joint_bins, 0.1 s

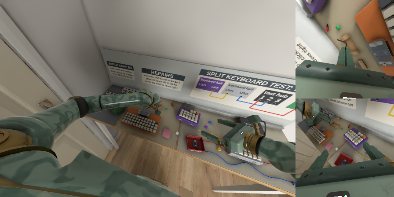R joints 14 59 -28 128 -130 50 -21, 423 -178 174, 51 64 -58, 78 -62 0, 110. L joints 52 35 -70 101 50 -77 127, 538 134 81, 58 -14 -81, -49 73 -47, 2. Torso joints 414. Base. Head 21 47. Camera 117 28 598, 64 24 -73, 36 -93 0

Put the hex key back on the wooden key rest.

128 128 128 128 128 128 128 254 126 122 135 120 133 122 151 1 128 128 128 128 128 128
